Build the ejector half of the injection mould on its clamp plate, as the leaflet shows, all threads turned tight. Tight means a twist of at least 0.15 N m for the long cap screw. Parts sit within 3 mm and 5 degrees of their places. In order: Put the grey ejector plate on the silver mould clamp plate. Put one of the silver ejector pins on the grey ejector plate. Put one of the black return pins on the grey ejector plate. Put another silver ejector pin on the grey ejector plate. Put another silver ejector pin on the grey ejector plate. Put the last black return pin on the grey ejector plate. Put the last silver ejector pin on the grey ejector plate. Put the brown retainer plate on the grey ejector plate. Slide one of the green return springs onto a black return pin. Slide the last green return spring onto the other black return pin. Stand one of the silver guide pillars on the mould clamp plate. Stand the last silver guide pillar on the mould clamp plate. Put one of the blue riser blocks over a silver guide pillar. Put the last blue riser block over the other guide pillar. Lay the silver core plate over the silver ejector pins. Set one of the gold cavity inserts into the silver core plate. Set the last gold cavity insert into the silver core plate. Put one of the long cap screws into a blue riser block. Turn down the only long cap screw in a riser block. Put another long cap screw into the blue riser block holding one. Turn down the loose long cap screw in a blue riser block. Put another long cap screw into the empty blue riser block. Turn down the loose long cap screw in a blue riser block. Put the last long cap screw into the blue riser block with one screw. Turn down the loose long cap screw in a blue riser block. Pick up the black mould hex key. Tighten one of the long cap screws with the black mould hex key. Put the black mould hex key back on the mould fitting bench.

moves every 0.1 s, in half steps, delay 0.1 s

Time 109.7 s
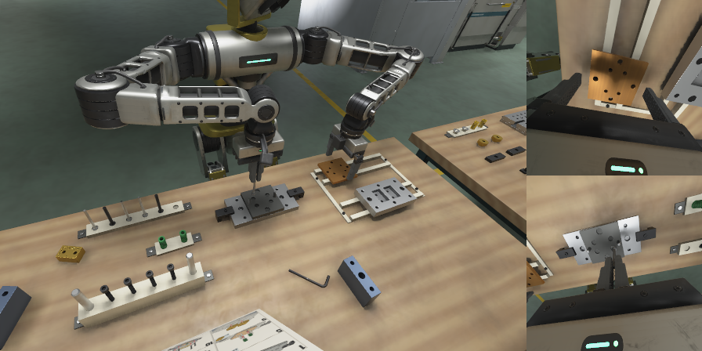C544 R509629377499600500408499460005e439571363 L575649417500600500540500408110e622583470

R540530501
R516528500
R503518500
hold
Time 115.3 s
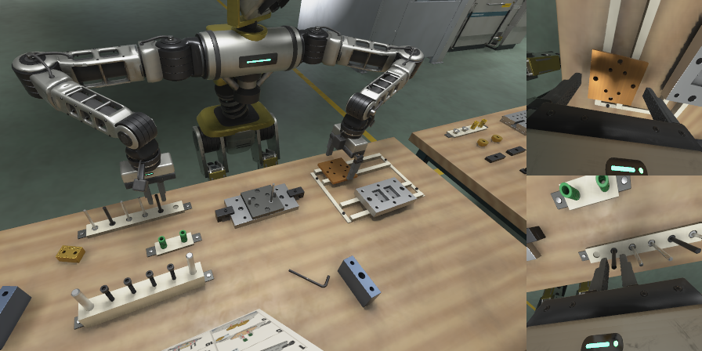C544 R444645367500600500408500460009e381581403 L575649417500600500540500408110e622583470

hold
R500498500
R503484500
R508470501
R527458501
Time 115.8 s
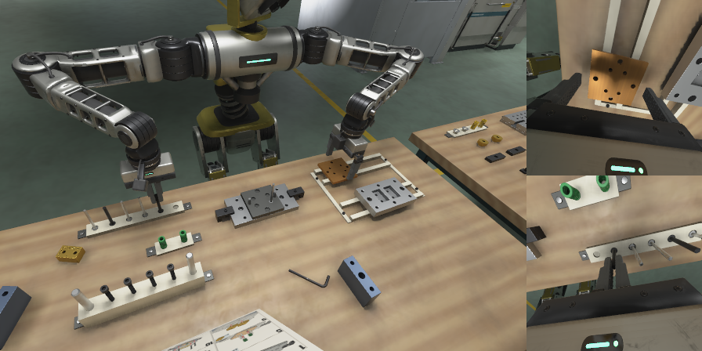C544 R444644367500600500408500460007e381581403 L575649416500600500540500408110e622583470

R551456502
R578464504
R599476504e567478414
R612486504
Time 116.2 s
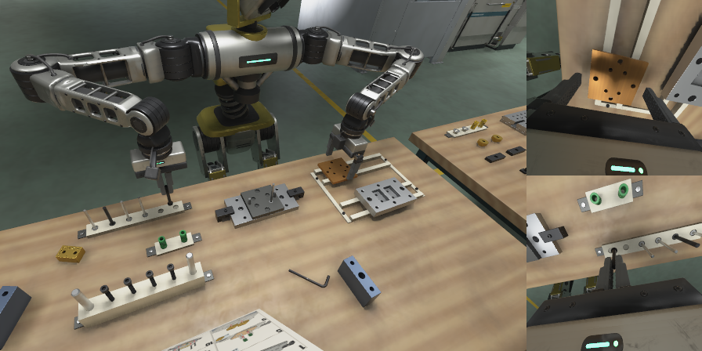C544 R454635368500600499408499460007e387580394 L575649417500600500540500408110e622583470

R615488504
R616492506
R617492505
R617490505e614484443
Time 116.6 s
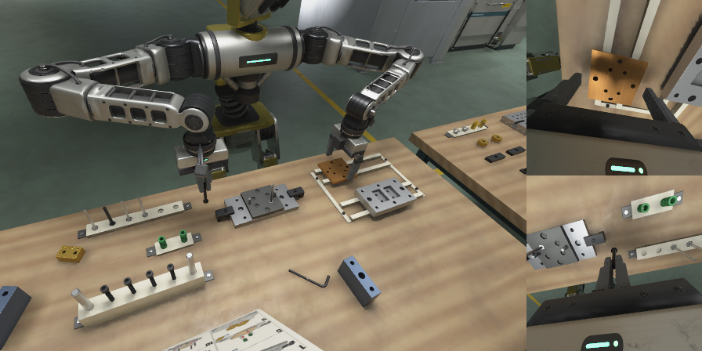C544 R478632369499600500408499460007e407575375 L575649416500600500540500408110e622583470

R615490504e617482456
R609494504e608488468
R602500505e602494479
R583514504
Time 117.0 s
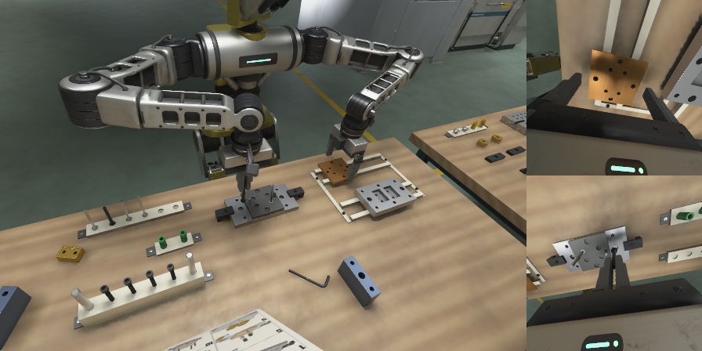C544 R502631369499600500408499460007e431572365 L575650417500600500540500408110e622583470

R561526502
R531530500
R513526500
R503516500
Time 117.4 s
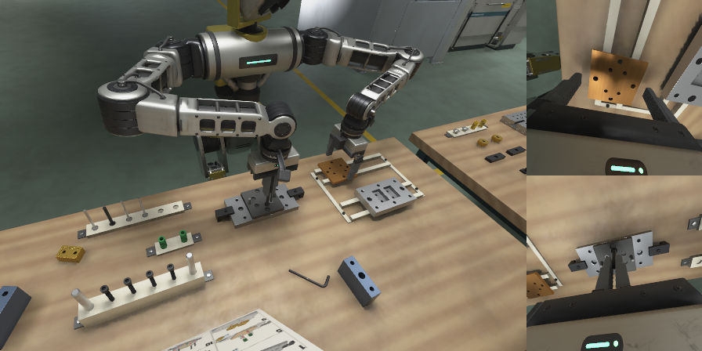C544 R516635370499600500408499460007e445574362 L575649417500600500540500408110e622584470

R500506500500498500500
hold
hold
hold
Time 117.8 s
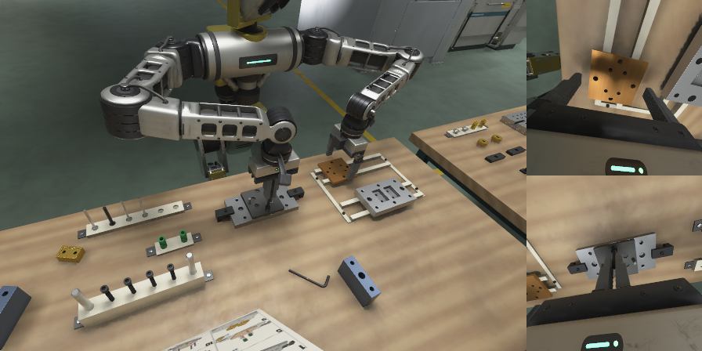C544 R516637370500600500409500459007e445575362 L575649417500600500540500408110e622584470

R500504500
R500508500
R500512500
R500512500
R500512500
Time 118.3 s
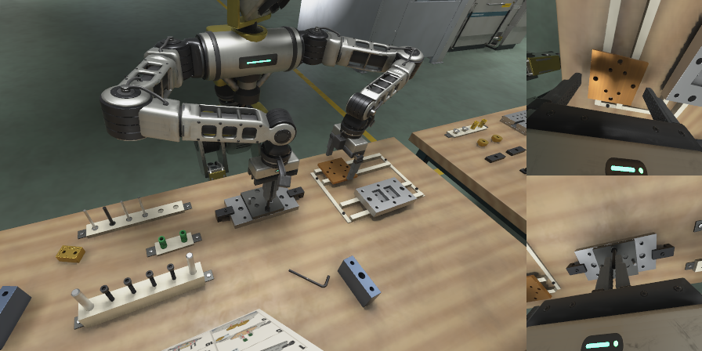C544 R516639370500600500409500459007e445576362 L575649417500600500540500408110e622584470

R500508500
hold
hold
hold
R500502500500500500510
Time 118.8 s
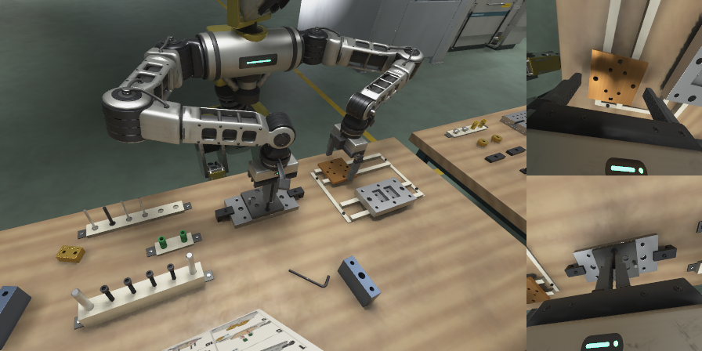C544 R516641370500600500409500459007e445577362 L575649417500600500540500408110e622584470

R500502500500500500508
hold
hold
R500490500
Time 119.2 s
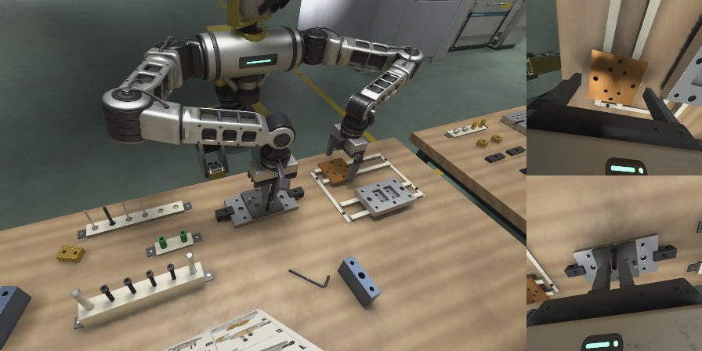C544 R516641370500600500409500459015e445577362 L575649417500600500540500408110e622584470

R500476500
R494458499
R483448498
R461450496
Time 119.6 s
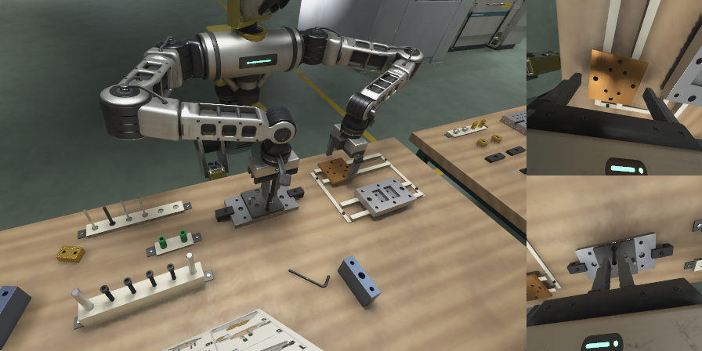C544 R515635370500600500409500459015e443573363 L575649417500600500540500408110e622584470

R435460493
R408476492
R392488490e392500526
R383496490e380502539
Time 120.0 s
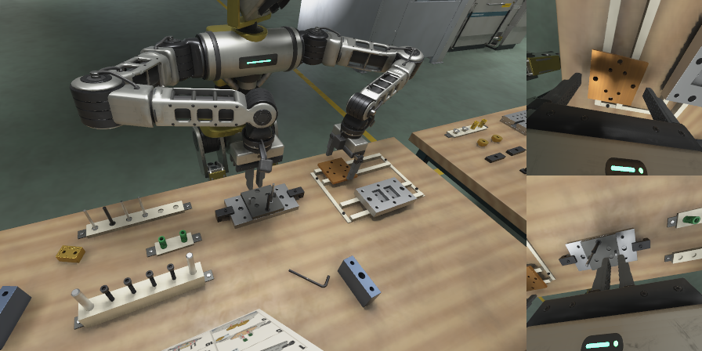C544 R503627369500600499409500459015e431572365 L575649417500600500540500408110e622584470

R380498489
R379500491 L500502500
R379500491
R380500489
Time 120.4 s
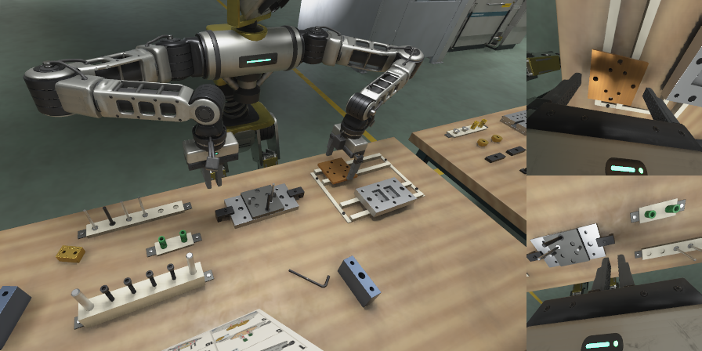C544 R475627367500600500409500459015e400575380 L575650416500600500540500408110e622583470

R379498488501502502500
R380500489
R386506490
R403516492
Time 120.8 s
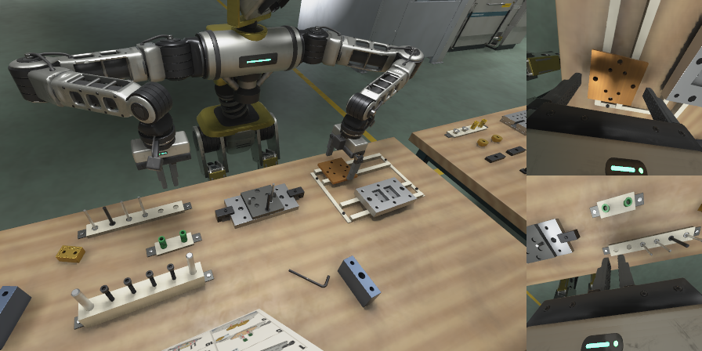C544 R449627365501600500408501460015e383580399 L575650416500600500540500408110e622583470

R424528492
R449534495
R475532497
R492522499
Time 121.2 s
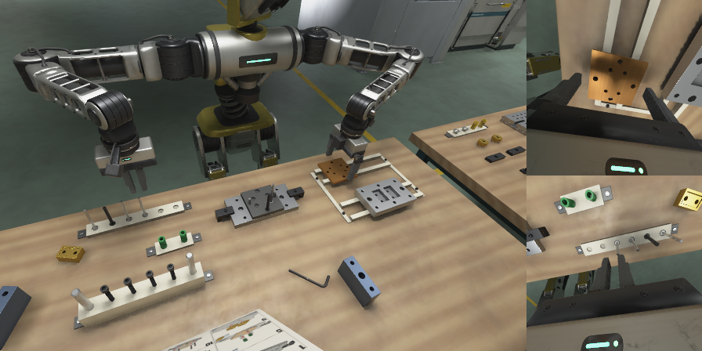C544 R435632364500600500408500460015e379581409 L575650416500600500540500408110e622583470

hold
hold
hold
R502500499
hold
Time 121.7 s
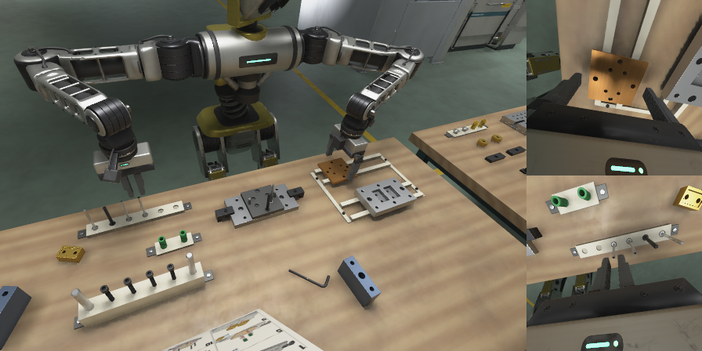C544 R434634364500600500408500460015e379581409 L575650416500600500540500408110e622583470

hold
hold
R500512500
R500522500
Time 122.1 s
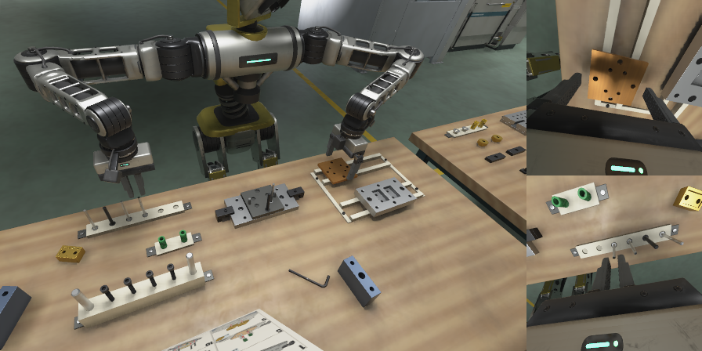C544 R434635363500600500408500460015e379581409 L575650416500600500540500408110e622583470

R500530500
R500532500
R502528499
R500522500
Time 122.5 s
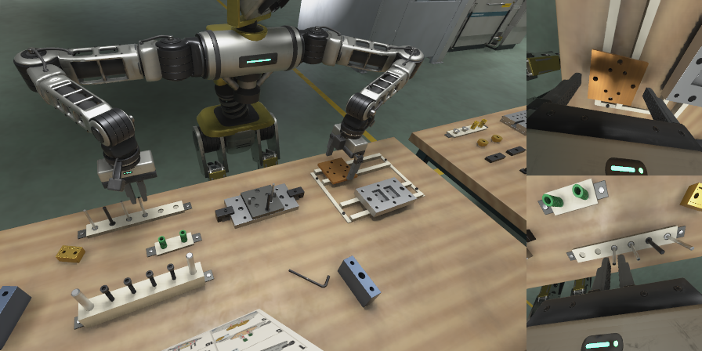C544 R434641363500600500408500460015e379581409 L575650416500600500540500408110e622583470

hold
hold
R500500500
R500500500500500500486
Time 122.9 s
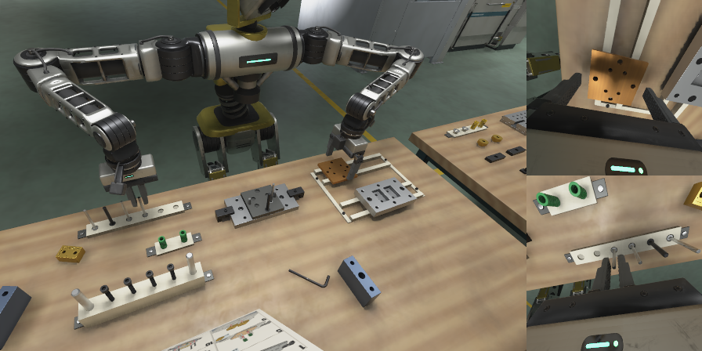C544 R434643363500600500408500460015e379581408 L575650416500600500540500408110e622583470

hold
hold
hold
R503492500
R506478501
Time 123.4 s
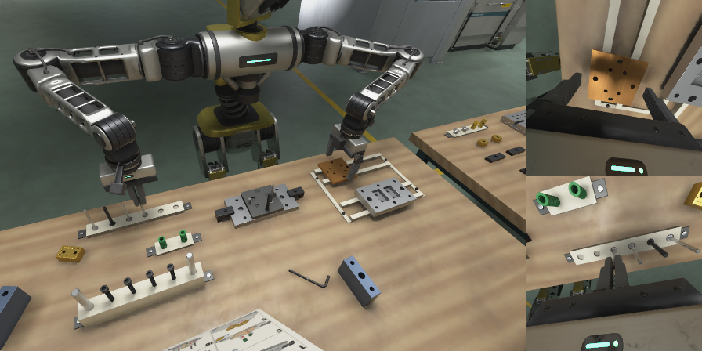C544 R435643363500600500408500460005e379581408 L575650416500600500540500408110e622583470

R517464505
R534456511
R561460515
R586472520
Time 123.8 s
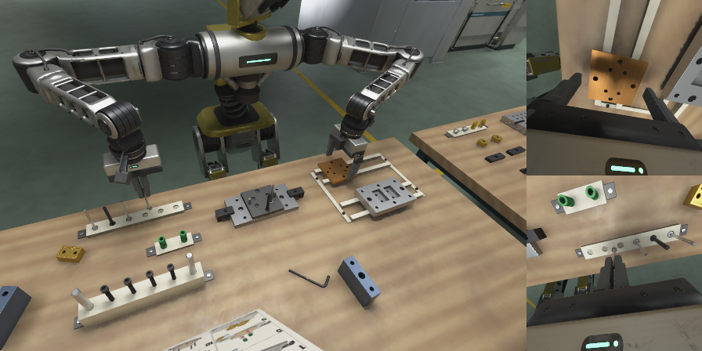C544 R442634365500600500408500460005e381581403 L575650417500600500540500408110e622583470

R601482526
R608488528e563480415
R611492528e576472412
R612492527e590472414
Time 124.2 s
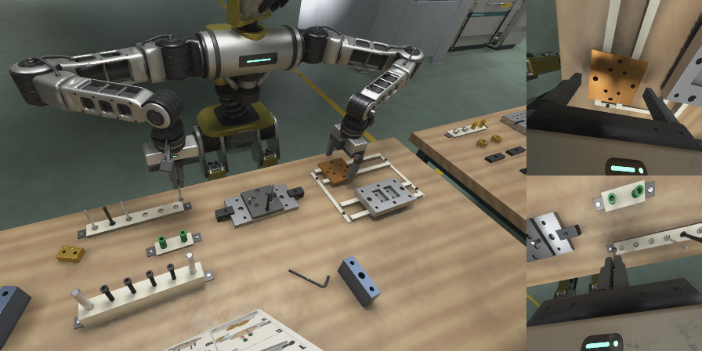C544 R464631371499600500408499460005e394577385 L575650416500600500540500408110e622583470

R614492529e598476420
R614492529
R612492530
R612492530
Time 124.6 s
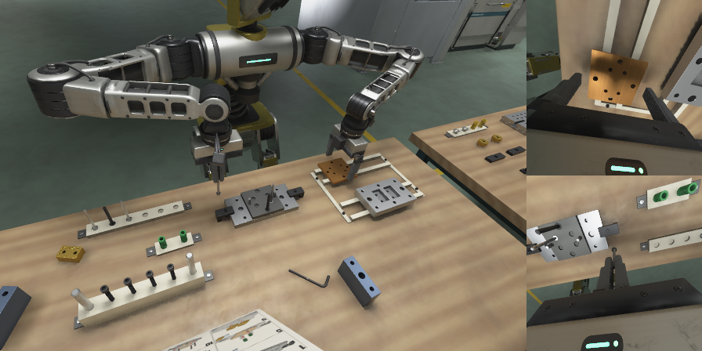C544 R489630377499600500408499460005e417572369 L575650416500600500540500408110e622583470

R610494527
R604498526e612488476
R589510523e595492487
R568522517e572506493
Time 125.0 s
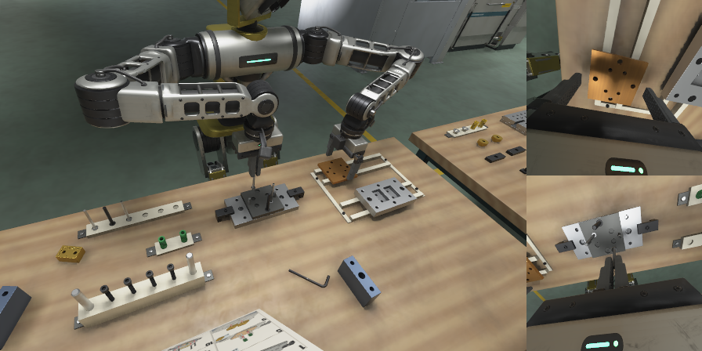C544 R508629381499600500408499460005e436570364 L575650416500600500540500408110e622583470

R542530510499498498500e546516496
R521530504e524514498
R507522502
hold
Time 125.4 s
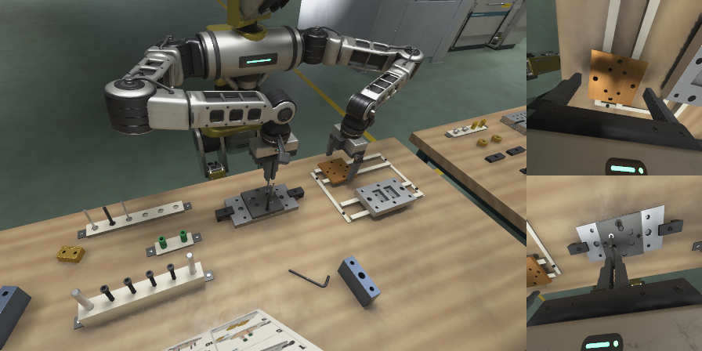C544 R516635383500600500409500460005e448572363 L575650416500600500540500408110e622583470

hold
hold
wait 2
R500504497
R500508497
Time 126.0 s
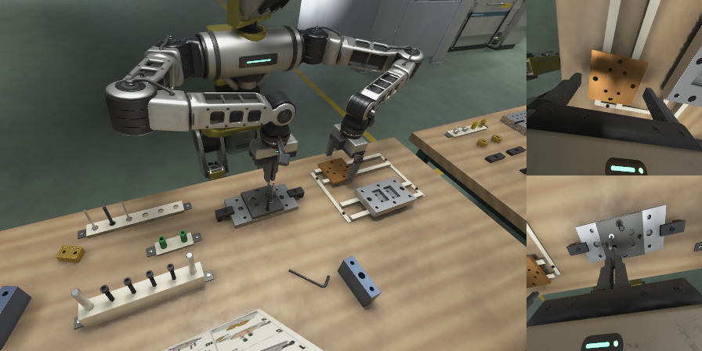C544 R516636383500600500409500459005e448573363 L575650416500600500540500408110e622583470

R500512500
R500512500
R500510500
R500508500
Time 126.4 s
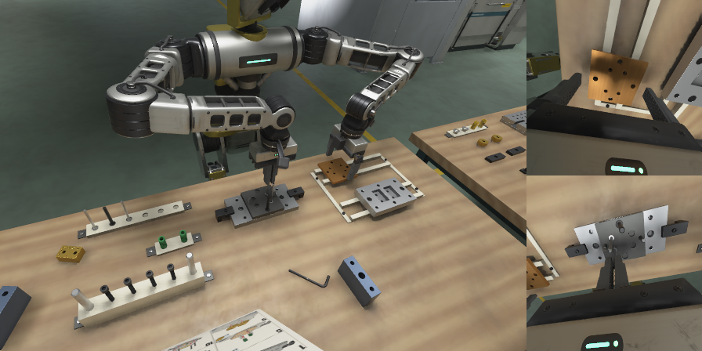C544 R516638383500600500409500459005e448574362 L575650416500600500540500408110e622583470

hold
R500502500
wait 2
R500500500500500500510
R500500500500500500509
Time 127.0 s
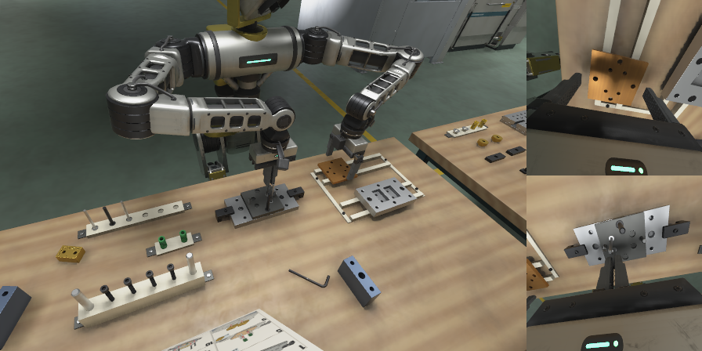C544 R516639383500600500409500459010e448575362 L575650416500600500540500408110e622583470

hold
hold
R500492500
R500476500
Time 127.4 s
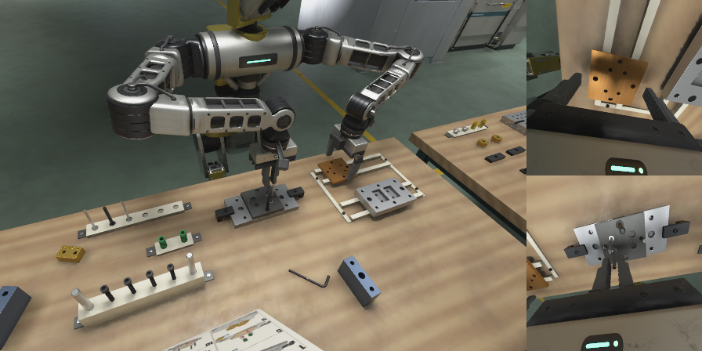C544 R516639383500600500409500459014e448575362 L575650416500600500540500408110e622583470

R493460498
R483448495500502500500
R464450491500504500505
R439460482500506500500
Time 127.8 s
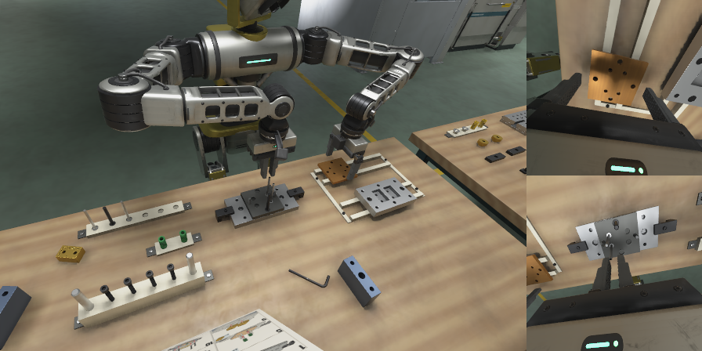C544 R513629382500600500408500461018e443570363 L575650416500600500540500408110e622583470

R414478477500506500500
R396492471500508500500
R387500469501510502500e377510536
R384500468501510502500e373510550
